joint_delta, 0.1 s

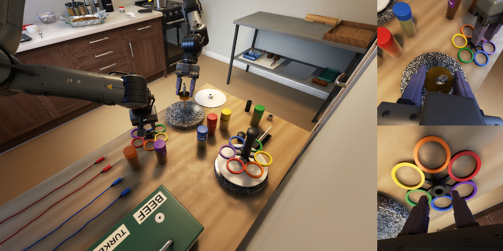R joints 34 40 -78 101 -72 -26 -10, 244 -152 52, -27 15 -95, -50 -86 0, 40. L joints -20 32 -30 124 -33 -42 19, 272 44 141, 32 -57 -76, -87 -50 0, 49. Torso joints 728. Base. Camera 738 -400 579, -50 50 -70, 71 70 -1

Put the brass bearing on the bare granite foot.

L497480480411563557418490 B500500500
